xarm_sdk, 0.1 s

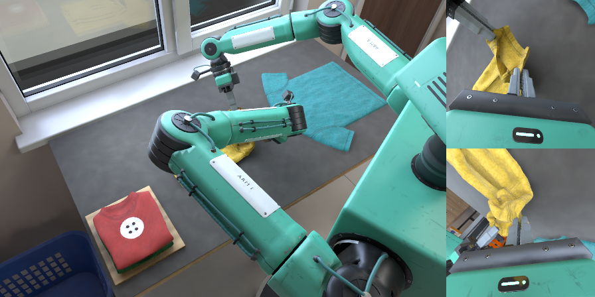R 615 -229 86, -57 20 -80, 46 -73 -51, 4. L 500 -186 86, 59 -21 -78, -80 -28 -53, 4. Base. Camera 133 499 921, 37 -52 -77, -80 -60 2
right.set_servo_cartesian([614.7, -228.7, 85.7, -147.5, 18.9, 43.9])
right.set_gripper_position(33)
left.set_servo_cartesian([500.1, -185.8, 86.3, -145.6, -19.5, -83.3])
left.set_gripper_position(34)
base.move(0.0, 0.0, 0.0)

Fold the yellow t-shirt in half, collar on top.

right.set_servo_cartesian([618.9, -215.8, 96.8, -149.2, 23.3, 36.8])
right.set_gripper_position(50)
left.set_servo_cartesian([505.1, -172.8, 97.8, -147.9, -24.2, -76.1])
left.set_gripper_position(49)
base.move(0.0, -0.2, 0.0)
